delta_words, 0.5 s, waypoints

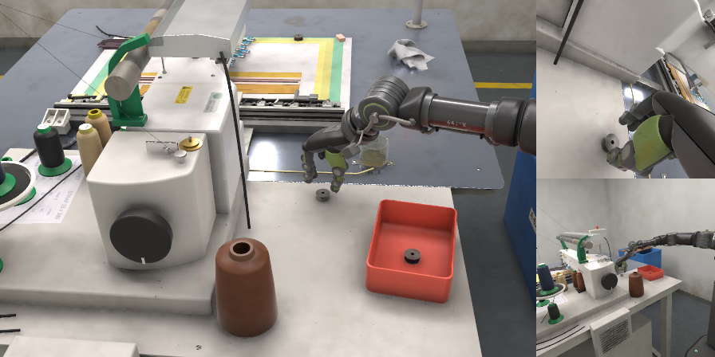R 68 670 932, 0 100 0, -75 0 66, 38, tips 16 22 113, 26 75 114, 7 78 114, -12 46 63, -26 44 58. Camera 711, -3 58 81, 100 4 0

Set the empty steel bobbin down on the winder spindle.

R right 2 down 22 tipaway 0 close 9t500506500i500497500m500495500r500500500l500500500
